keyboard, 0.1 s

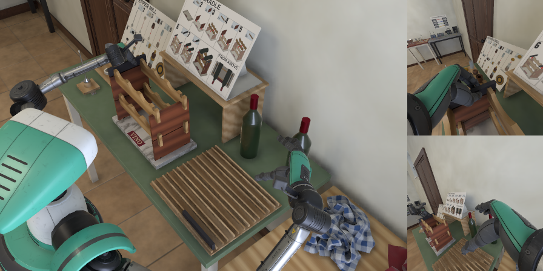R 165 772 683, -52 53 67, 54 -40 74, 96, tips 15 -12 123, 21 106 124, 4 106 125, -13 107 122, -28 104 102. L -291 960 1382, 34 85 40, 52 18 -83, 8, tips 15 -33 125, 22 -56 126, 4 -55 125, -13 -52 122, -27 -52 109. Base. Camera 2087, 0 71 70, 100 0 0

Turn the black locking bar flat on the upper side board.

L> f1 x8
